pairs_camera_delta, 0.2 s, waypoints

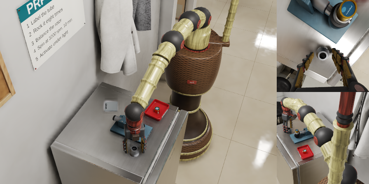R -20 286 1565, -1 71 70, 99 -11 13, 71. Base. Camera 1336, 2 -71 -70

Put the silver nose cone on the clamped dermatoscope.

position x=+0 y=+7 z=+7 rotation rx=-0.1 ry=+0.0 rz=+0.0 grip=-1
